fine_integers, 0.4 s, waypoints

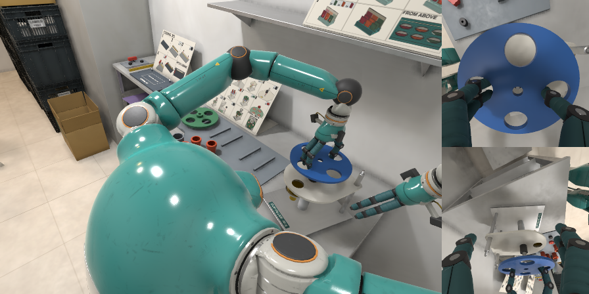R 426 -256 251, 13 41 -90, -95 32 1, 126, tips 0 -75 146, 12 74 147, -12 74 147. L 459 -58 246, 0 0 -100, 95 -31 0, 77, tips 0 49 145, 12 -45 147, -12 -44 146. Base. Camera -175 -291 748, 53 58 -62, 76 -64 4
42645,-25559,25122,-16121,22393,3729,12610,0,-7491,14550,1151,7381,14660,-1152,7362,14668,45877,-5752,24579,-25430,-18364,25,7662,0,4900,14527,1152,-4496,14679,-1151,-4447,14647,0,0,0

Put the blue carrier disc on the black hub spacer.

42665,-25570,25093,-16121,22394,3730,12610,0,-7481,14555,1152,7300,14651,-1152,7353,14675,45847,-5680,23421,-25372,-18331,75,6217,0,1051,13686,1151,-1416,14087,-1152,-1204,14040,4,15,0
